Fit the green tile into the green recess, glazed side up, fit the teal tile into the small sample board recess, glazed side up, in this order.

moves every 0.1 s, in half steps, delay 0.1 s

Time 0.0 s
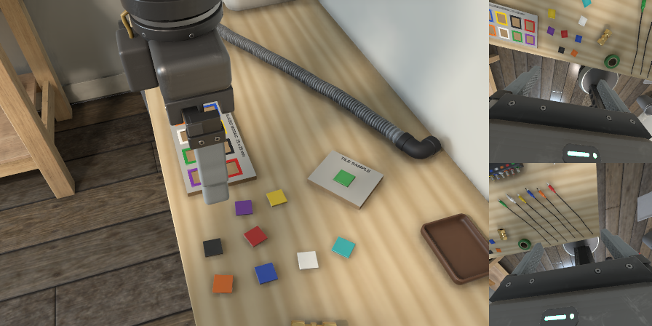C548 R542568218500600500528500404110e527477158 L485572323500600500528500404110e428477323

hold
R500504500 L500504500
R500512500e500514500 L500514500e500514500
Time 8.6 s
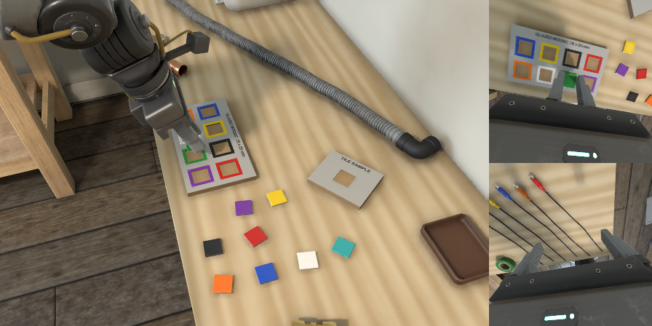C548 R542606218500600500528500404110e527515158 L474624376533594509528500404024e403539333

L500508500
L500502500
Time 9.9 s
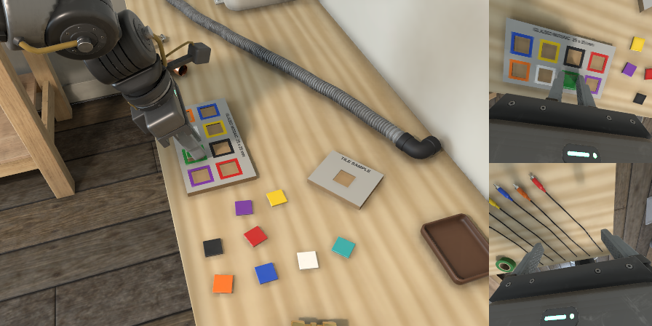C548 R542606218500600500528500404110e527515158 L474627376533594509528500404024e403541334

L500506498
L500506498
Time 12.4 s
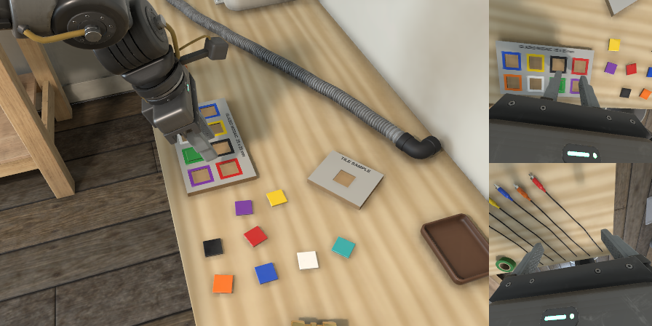C548 R542606217500600500528500404110e527515158 L484620367534594503509500400034e411535333

L587496426500536500500
L587498426500536500500
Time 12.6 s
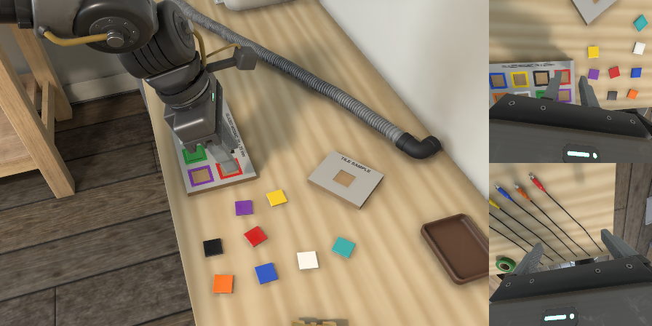C548 R542606218500600500528500404110e527515158 L493619360534594499496500400034e418533333

L587498426500534498503
L587498428500534498500
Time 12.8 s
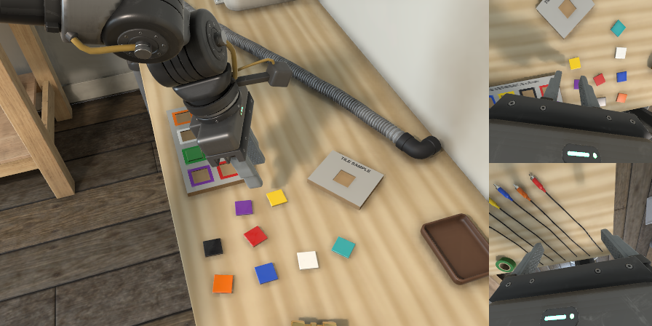C548 R542606218500600500528500404110e527515158 L503619352533594494483500402034e426530332

L587500430498534498500
L583502432498534500500
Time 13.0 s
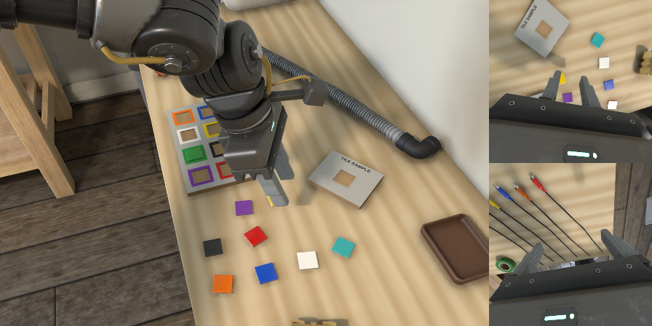C548 R542606218500600500528500404110e527515158 L514619342532594489468500405037e435528330

L577508435500534500500
L560516448500528498500
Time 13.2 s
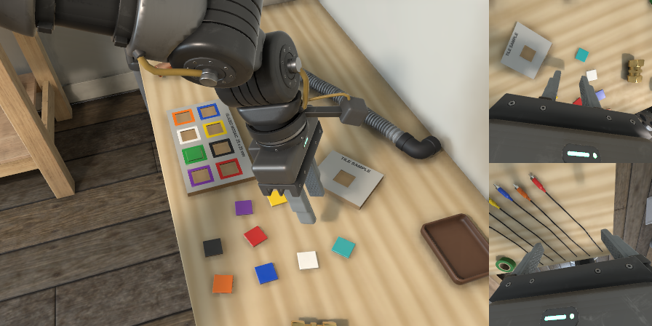C548 R542606218500600500528500404110e527515158 L520620337530594486459500409037e445527328

L543522463500520498500
L521524483500510498500
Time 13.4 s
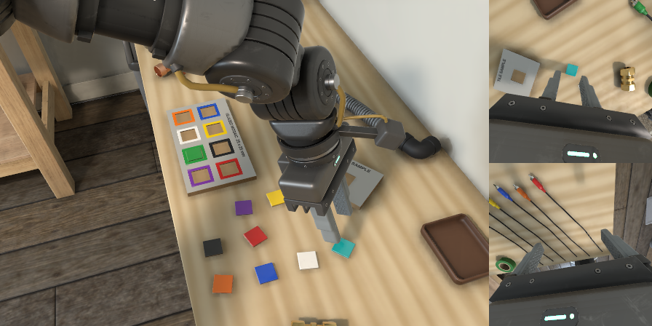C548 R542606217500600500528500404110e527515158 L527623330529594483449500414037e450528326

L508520497
L500514502
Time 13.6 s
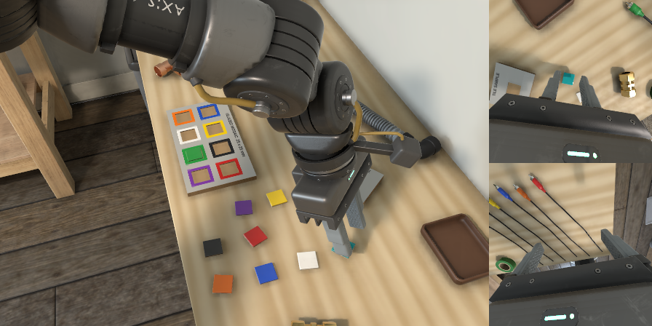C548 R542606218500600500528500404110e527515158 L528625330529594482448500415037e452530326

L500508500
L500504500
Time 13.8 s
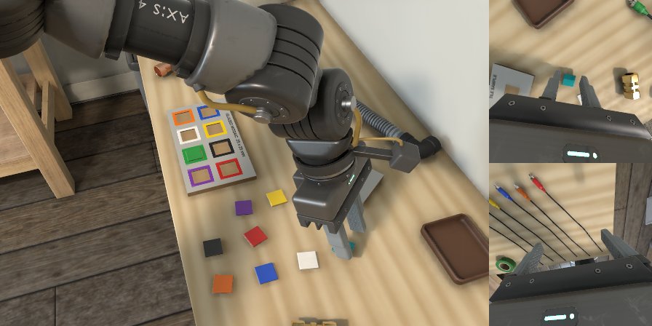C548 R542606218500600500528500404110e527515158 L528626330529594482448500415037e452530327

hold
hold
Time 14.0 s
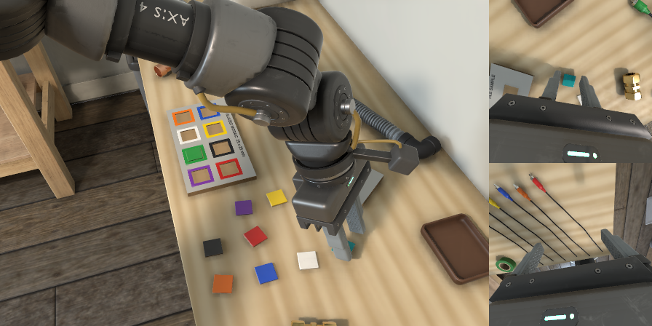C548 R542606218500600500528500404110e527515158 L528627330529594482448500415037e452530327

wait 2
L498508500
L498516500
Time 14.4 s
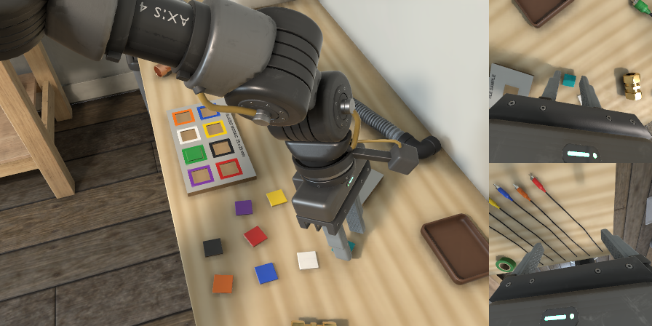C548 R542606218500600500528500404110e527515158 L528627330529594482448500415037e452531327

L498516500
L500512500
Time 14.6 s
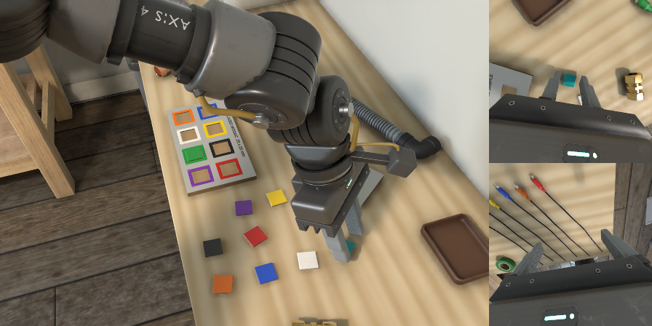C548 R542606218500600500528500404110e527515158 L528629330529594482448500415037e452532327

hold
hold
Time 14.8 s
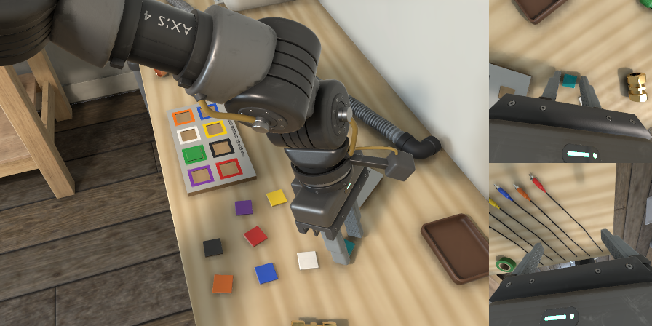C548 R542606218500600500528500404110e527515158 L528630330529594482448500415037e453532327

hold
L500500500500500500478
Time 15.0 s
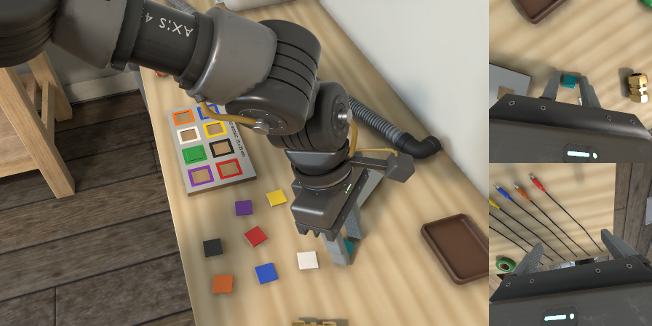C548 R542606218500600500528500404110e527515158 L528630330529594482448500415037e453532327

hold
hold
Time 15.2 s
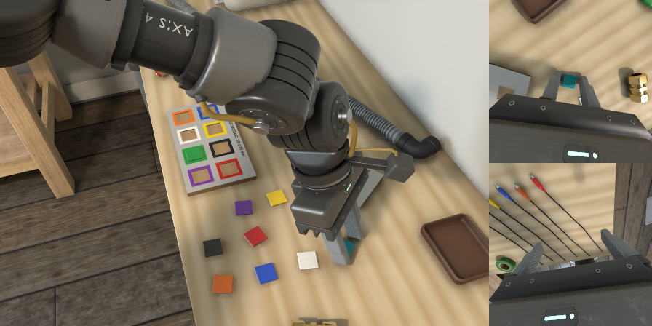C548 R542606218500600500528500404110e527515158 L528630330529594482448500415024e453532327

hold
hold
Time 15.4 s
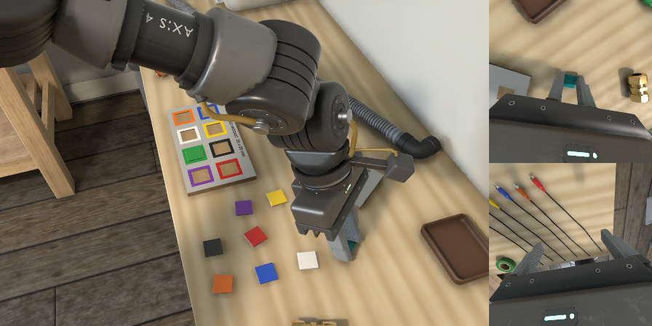C548 R542606218500600500528500404110e527515158 L528630330529594482448500415024e453532327

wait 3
L500488500
L500474502
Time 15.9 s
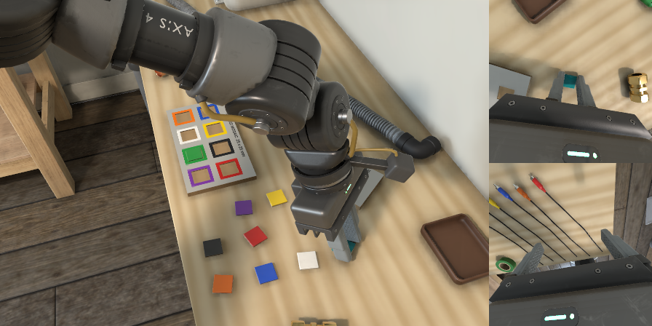C548 R542606218500600500528500404110e527515158 L528629330529594482448500415024e452532327

L501456514500504500500
L504446530500508500500
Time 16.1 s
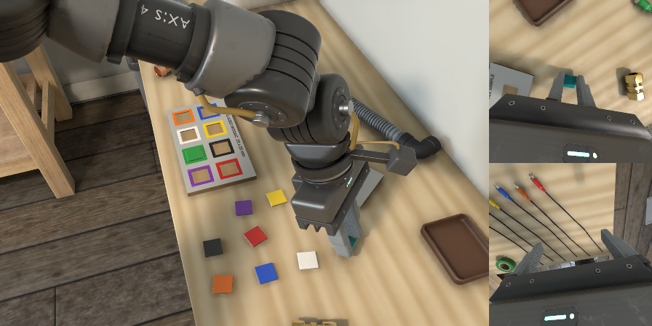C548 R542606218500600500528500404110e527515158 L528625331529594482447500415024e452530327

L508456557500510500500
L513474579500510500500
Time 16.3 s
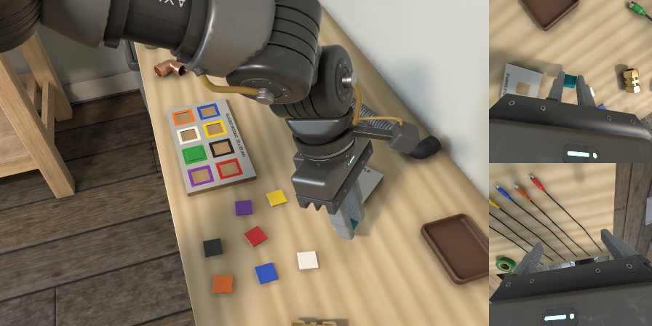C548 R542606217500600500528500404110e527515158 L529619337529594481444500417024e453528325

L514492593500508502500
L514504591500508500500
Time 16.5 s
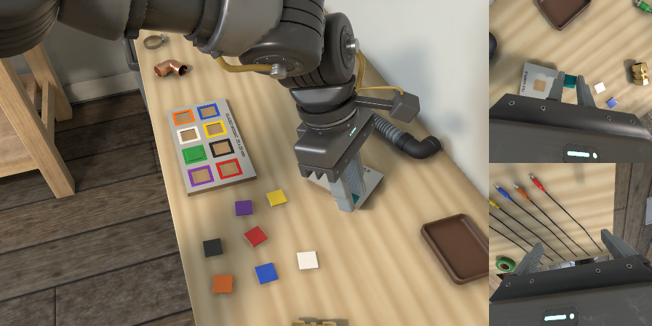C548 R542606218500600500528500404110e527515158 L530618347527594479441499419024e457531325

L511514573502506500500
L508524553502506500500
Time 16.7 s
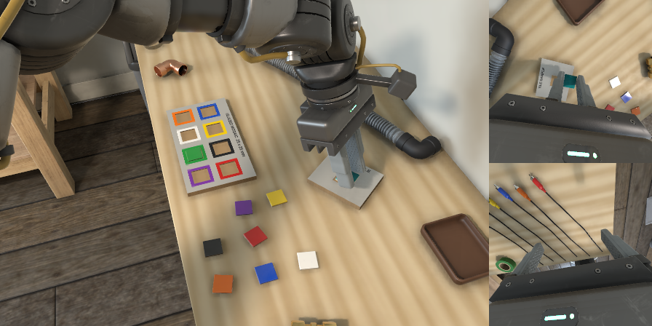C548 R542606218500600500528500404110e527515158 L532620355527594479439499421024e462536324

L504526528
L501524510
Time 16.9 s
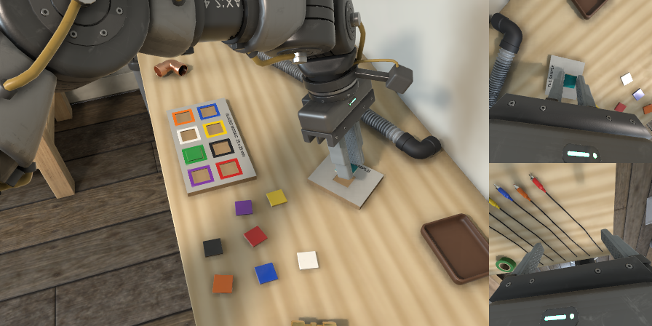C548 R542606218500600500528500404110e527515158 L532623359526594478437500422024e465540324

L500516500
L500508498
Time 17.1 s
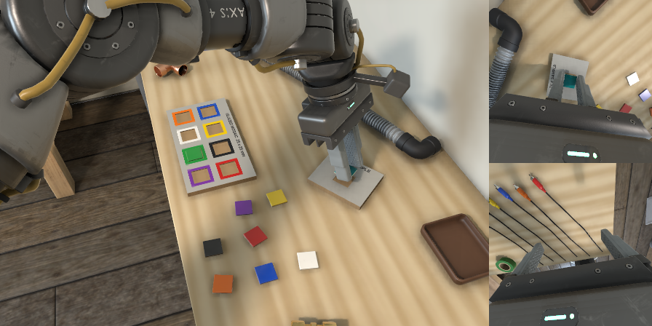C548 R542606218500600500528500404110e527515158 L532625359526594479438500422024e465541325

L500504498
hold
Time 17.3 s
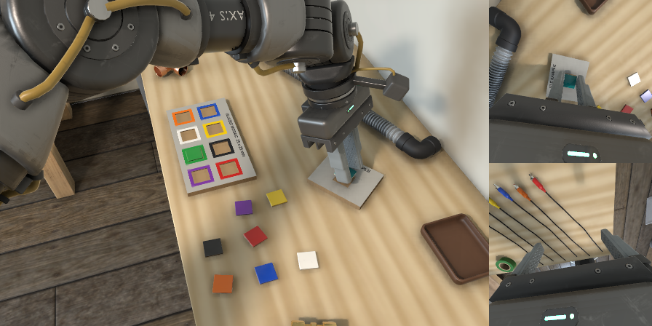C548 R542606218500600500528500404110e527515158 L533625359527594479438500422024e465541325

hold
hold
hold
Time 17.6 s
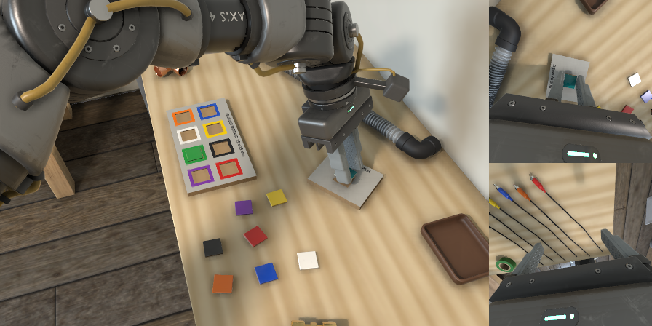C548 R542606218500600500528500404110e527515158 L533625359526594479438500422024e465541325

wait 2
L500502500
L500506500500498500500
L500510500
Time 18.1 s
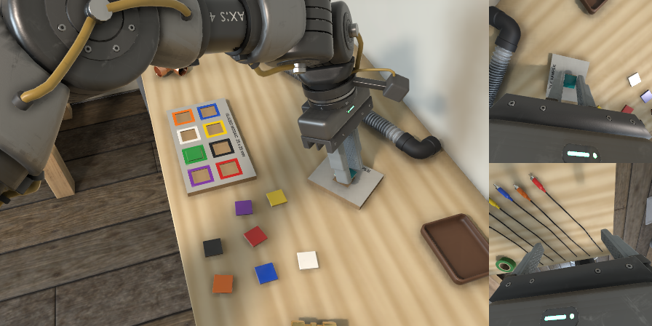C548 R542606218500600500528500404110e527515158 L533625359526594479438500422024e466542325

L500510500
L500508500
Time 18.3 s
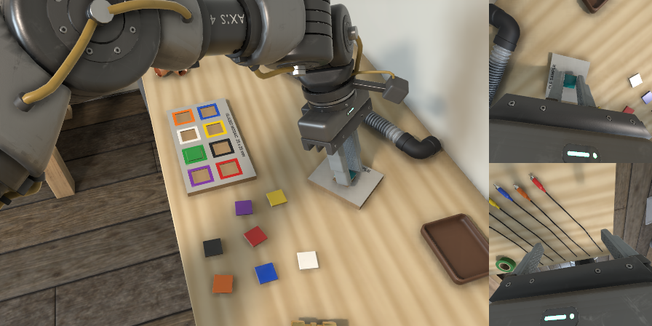C548 R542606218500600500528500404110e527515158 L533627359527594479438500421024e466542325

L500504500
L500504498
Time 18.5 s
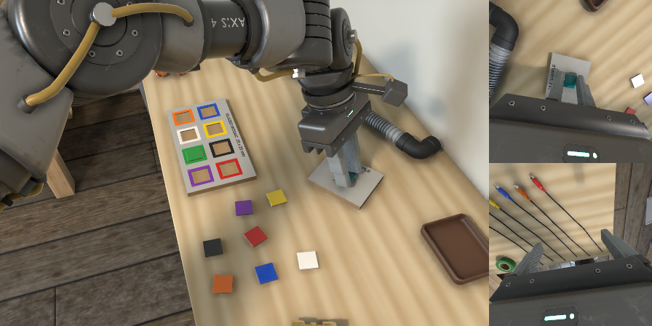C548 R542606218500600500528500404110e527515158 L533628359527594479438500421024e466543325

L500504498
L500504500
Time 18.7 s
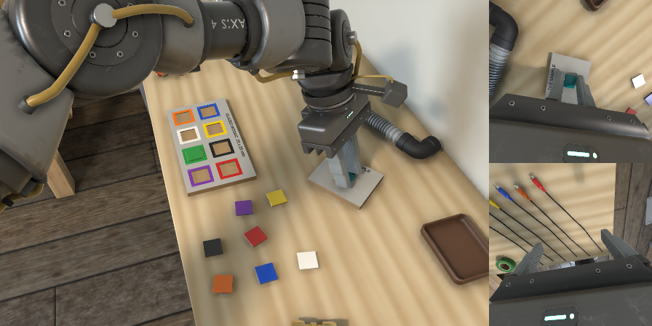C548 R542606218500600500528500404110e527515158 L533628359527594479438500421024e466543325

L500504500
L498506500
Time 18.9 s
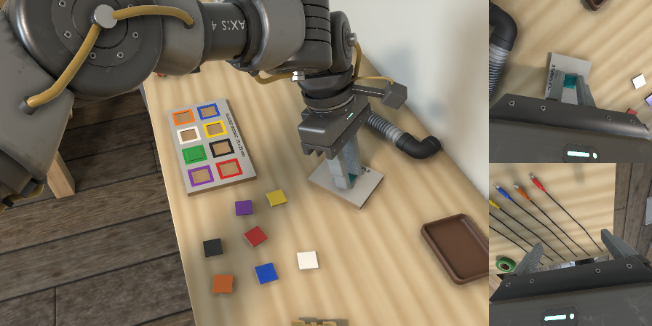C548 R542606218500600500528500404110e527515158 L533628359527594479438500421024e466543325

hold
L500500500
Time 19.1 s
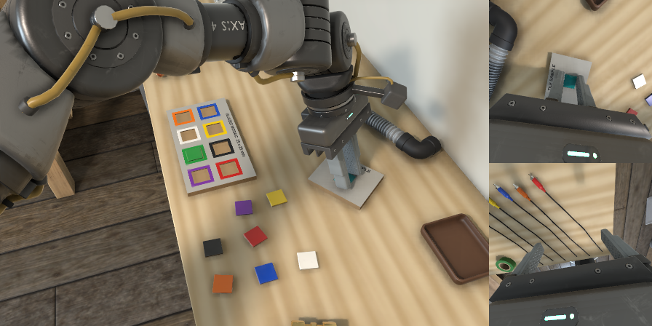C548 R542606217500600500528500404110e527515158 L533628359527594479438500421024e466543326

hold
hold
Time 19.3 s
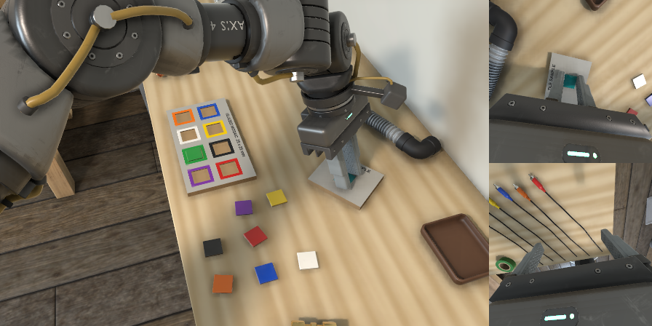C548 R542606218500600500528500404110e527515158 L533628359527594479438500421024e466543325

hold
hold
hold
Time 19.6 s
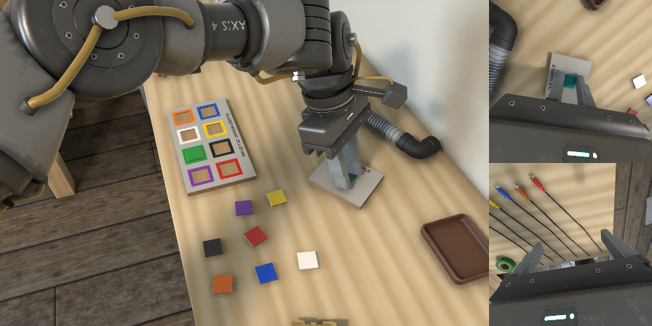C548 R542606218500600500528500404110e527515158 L533628359527594479438500421024e466543325

L498500500500500500510
hold
hold
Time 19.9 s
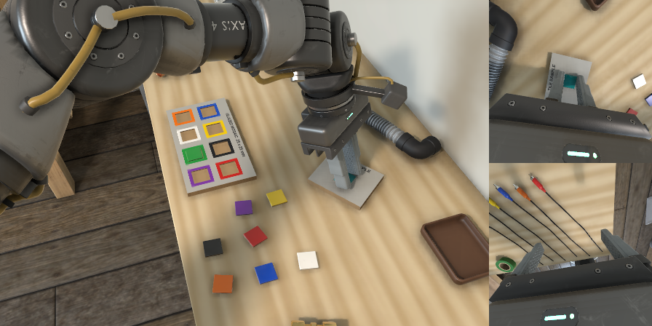C548 R542606218500600500528500404110e527515158 L532628359527594479438500421034e465543325

hold
L500496500500500500506
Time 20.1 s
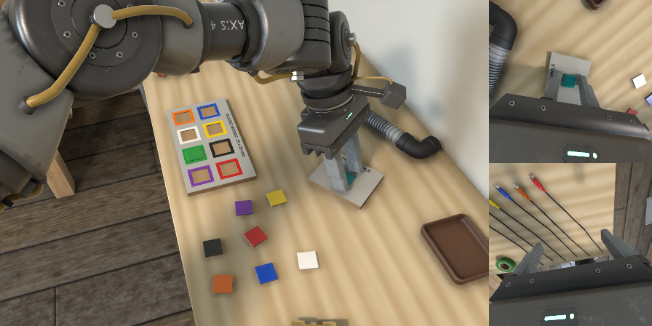C548 R542606218500600500528500404110e527515158 L532628359527594479438500421034e465543325

L500482500
L500462498500500500515
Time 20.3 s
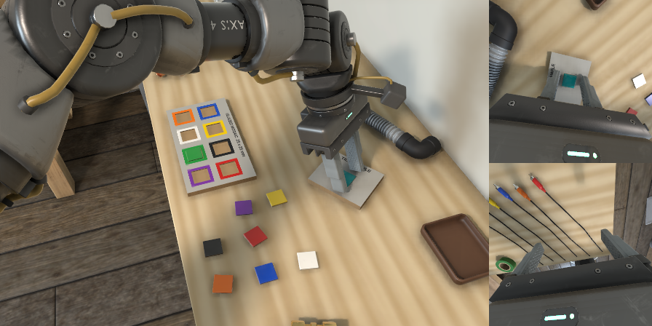C548 R542606218500600500528500404110e527515158 L532628359527594479438500421040e465542325

L498436494
L495418488500500500506
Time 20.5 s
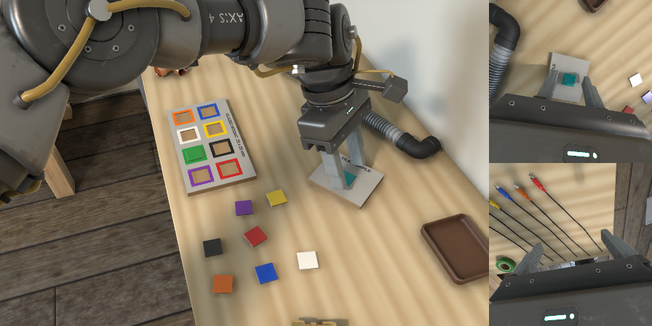C548 R542606218500600500528500404110e527515158 L532623359527594479438500421055e464538324

L488406477
L484408473
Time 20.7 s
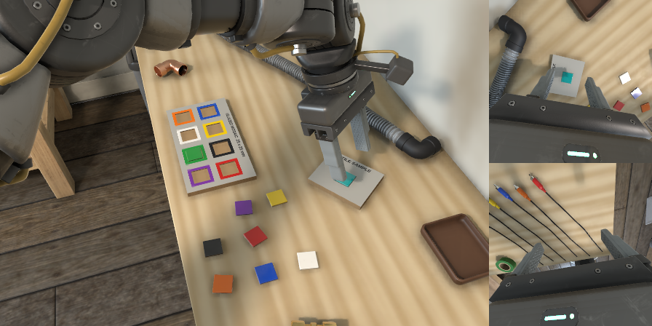C548 R542606218500600500528500404110e527515158 L531611356527594479439500421060e462531323

L486426475
L489452479
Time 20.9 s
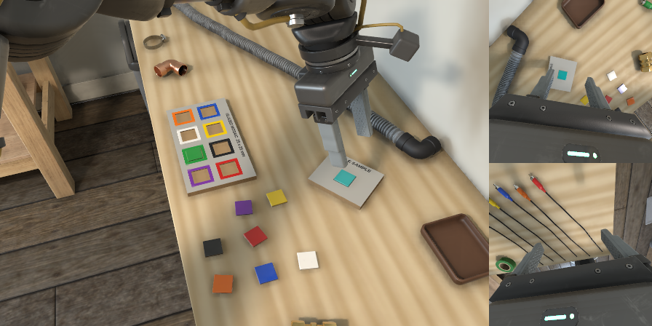C548 R542606217500600500528500404110e527515158 L530604354527594479439500421060e459525321

L495478490
L498494498
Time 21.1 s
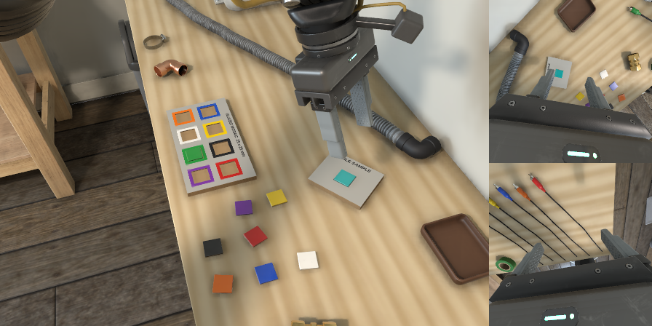C548 R542606217500600500528500404110e527515158 L529600352527594479439500421060e457523321

hold
hold
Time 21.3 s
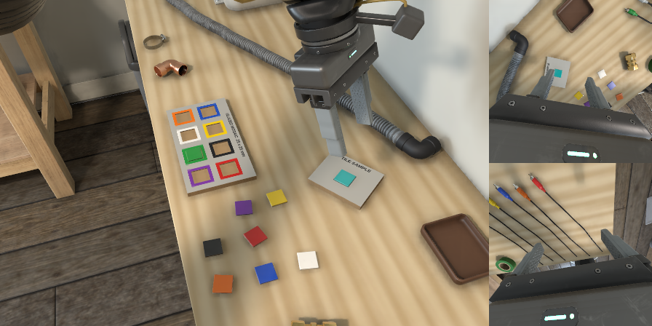C548 R542606218500600500528500404110e527515158 L529600352527594479438500421060e457523321

hold
hold
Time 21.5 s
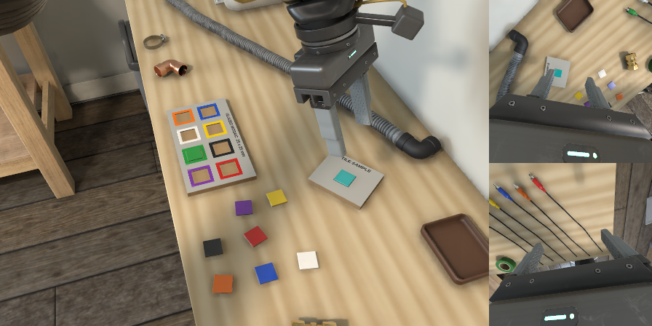C548 R542606218500600500528500404110e527515158 L529600352527594479438500421060e457523321

hold
hold
